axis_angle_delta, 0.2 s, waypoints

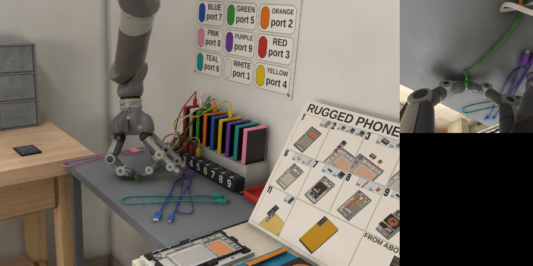R 574 -61 15, -14 -22 -97, 48 -87 13, 5, tips 0 -15 158, 30 124 157, 0 13 160, -30 119 162. Base. Camera -263 -810 473, 80 53 -29, 56 -83 4

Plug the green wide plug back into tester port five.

position: 0.3 -0.3 1.0; gripper: 1.2; thumb: 0.0 -0.4 0.0; index: 0.0 0.0 0.0; middle: 0.0 0.4 0.1; ring: 0.0 0.6 -0.6
